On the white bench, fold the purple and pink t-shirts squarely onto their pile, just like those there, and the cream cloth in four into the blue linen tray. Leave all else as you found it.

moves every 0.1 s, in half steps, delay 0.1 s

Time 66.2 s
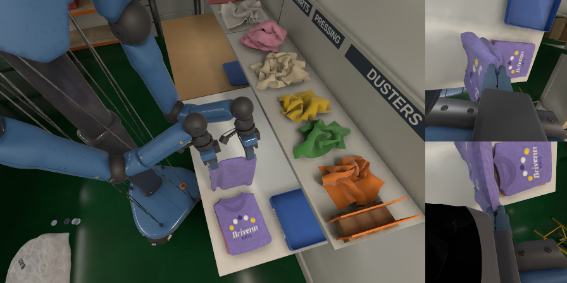C559 R493685331523596482521477405007e409660320 L528685340520593470520466408007e452668387

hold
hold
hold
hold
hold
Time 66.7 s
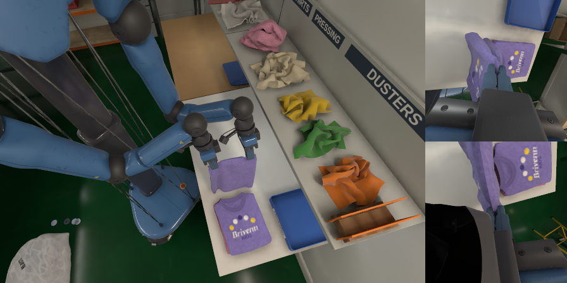C559 R493685331523596482521477405007e409660320 L528685340520593470520466408007e452668387

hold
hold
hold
R498502491 L498502493500498500500
R496506483500498500500 L496506484502498500500
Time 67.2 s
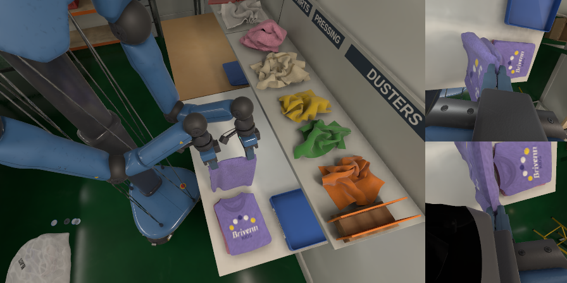C559 R493685331523596482521477405007e409660320 L528685340520593470520466408007e452668387

R495510472500496500500 L494512476502496500500
R496514466500496500500 L495514472501494502500
R499516465500496502500 L498516468503496503500
R502516466500496502500 L502516467505496503500
R508518467501498502500 L505516470505498503500
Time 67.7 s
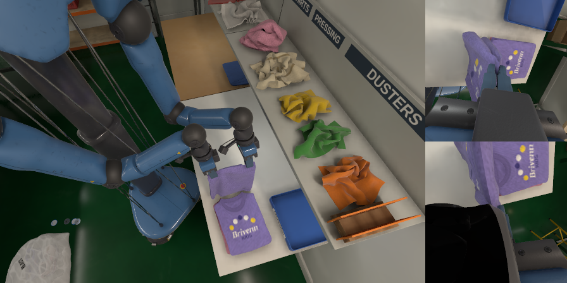C559 R492689323523596483525477406007e406662316 L527689333519594473524469408007e453667385

R510520469505498503500 L507518471505500503500
R508520469505500503500 L510520469507500506500
R508520469503500503500 L508522469507498506500
R508520469505498503500 L508520469507498506500
R508522469505500503500 L508520469507500504500
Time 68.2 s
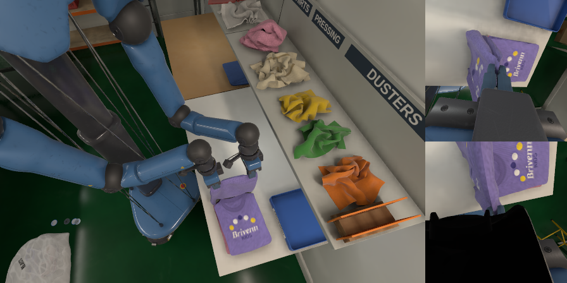C559 R494695314520597487527482405007e407662313 L529695324515597480527476407007e458665380

R508522469503500503500 L508522469505500503500
R509522471503500503500 L509522471505500505500
R509522471503500503500 L509522473507500506500
R509522471503500503500 L509522471505500505500
R507524471505500503500 L509522471505500505500
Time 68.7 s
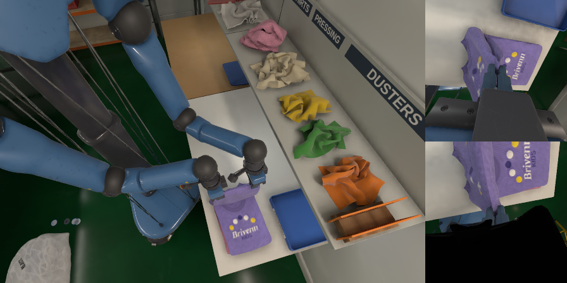C559 R497701305517598491527487405007e409661309 L532701316510599486528484405006e464662373

R509524471 L509522473505500503500
R508520475503498503500 L508522475505500503500
R507518479 L508520477505500503500
R506514483502500500500 L504514483503500503500
R503510488 L503508488501500502500
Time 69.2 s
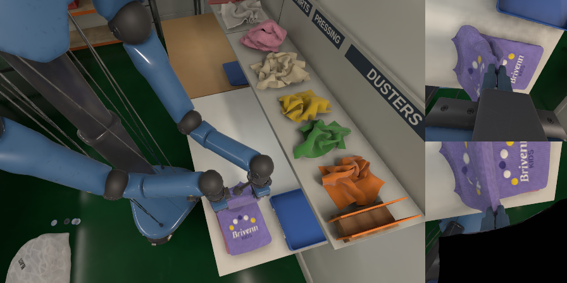C559 R499708298514599495528491405007e411660306 L534708309506599492528490405006e470659366

R501504496502500500500 L501504496
R500502500 L500500500
hold
hold
hold
B501499500
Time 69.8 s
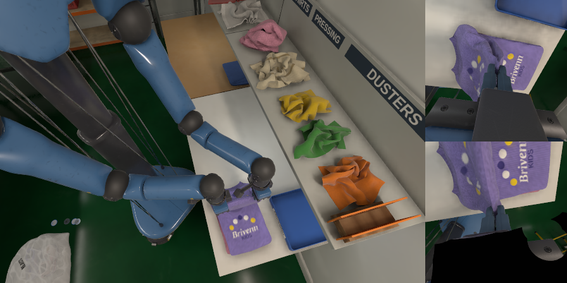C559 R499709297514599496528492404007e412660305 L534709308506600492528491405006e471658365

R499498504 L500500502
R499498506 L499500504 B502498500
R496500507 L498498508 B503497500
R495500511 L497498512 B505496500
R497500514 L497500514 B506496500
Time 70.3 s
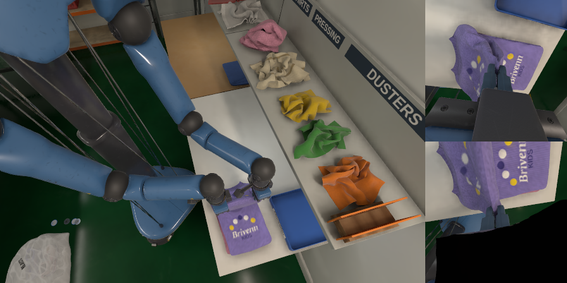C559 R499708297514599496528492404007e412660304 L534708308506600492528491405006e471658364

R496500516 L496500516 B507495500
R496500517 L495500519 B507494500
R495500521 L495500521 B508493500
R494500523 L492500523 B509492500
R494498525 L492500525502500500500 B510492500
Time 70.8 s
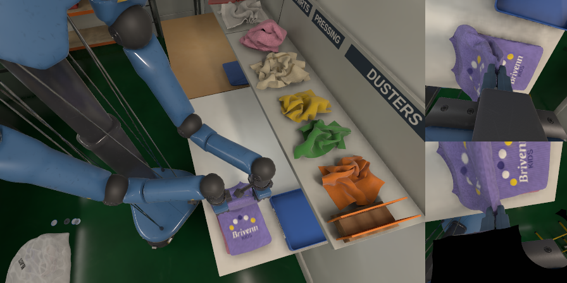C559 R499709297514599496528492404007e412660301 L534709308506599492528490405006e470660363

R494498525 L494500525 B511491500
R493500527 L493500527 B511490500
R493500529 L493500529 B512490500
R490500531 L492498531 B512490500
R490500531 L492500531 B512490500
